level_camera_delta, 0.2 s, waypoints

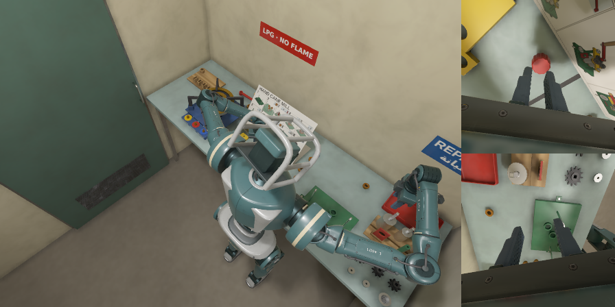R 640 980 424, 0 100 0, -47 0 -88, 46. L 135 1247 907, -1 100 1, 99 1 -12, 20. Base. Camera 2153, -1 83 56, 100 2 0

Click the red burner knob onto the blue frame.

R500500501501500500500 L501501498500501500500 B500500500
